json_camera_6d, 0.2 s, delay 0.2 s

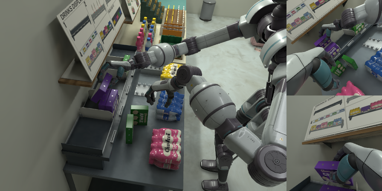R -201 -72 1204, -49 85 -17, -80 -52 -29, 32, tips 21 32 153, 29 84 154, 6 85 154. L 83 34 1142, -6 76 65, 92 30 -26, 52, tips 21 -21 153, 30 -94 155, 6 -94 155. Base. Camera 1089, 5 -74 -67
{"right": {"position": [-0.201, -0.072, 1.204], "rotation": [0.334, 0.006, -0.943, -0.804, -0.521, -0.288], "gripper": 0.032, "thumb": [0.021, 0.032, 0.153], "index": [0.029, 0.084, 0.154], "middle": [0.006, 0.085, 0.154]}, "left": {"position": [0.083, 0.034, 1.142], "rotation": [0.392, -0.583, 0.712, 0.918, 0.296, -0.263], "gripper": 0.052, "thumb": [0.021, -0.021, 0.153], "index": [0.030, -0.094, 0.155], "middle": [0.006, -0.094, 0.155]}, "base": [0.000, 0.000, 0.000]}

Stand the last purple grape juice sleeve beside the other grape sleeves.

{"right": {"position": [-0.238, -0.060, 1.222], "rotation": [0.274, -0.021, -0.962, -0.851, -0.471, -0.232], "gripper": 0.017, "thumb": [0.024, 0.068, 0.140], "index": [0.029, 0.060, 0.146], "middle": [0.006, 0.073, 0.150]}, "left": {"position": [0.084, 0.034, 1.142], "rotation": [0.392, -0.584, 0.711, 0.918, 0.297, -0.263], "gripper": 0.052, "thumb": [0.021, -0.021, 0.153], "index": [0.030, -0.094, 0.155], "middle": [0.006, -0.094, 0.155]}, "base": [0.000, 0.000, 0.000]}
